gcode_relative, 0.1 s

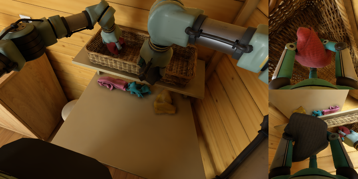R 530 -141 491, 38 8 -92, 58 75 30, 16, tips 0 -21 146, 13 7 147, -12 6 147. L 760 85 368, 47 0 -88, 87 -14 47, 25, tips 0 25 146, 15 -8 146, -17 -10 146. Base. Camera 118 -174 874, 60 13 -79, 29 -95 7

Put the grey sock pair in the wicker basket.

T1 G91 G1 X0.0 Y0.0 Z0.0 A0.0 B0.0 C0.0 S13.1
T2 G91 G1 X-0.2 Y0.5 Z-1.7 A0.0 B0.0 C0.0 S22.9
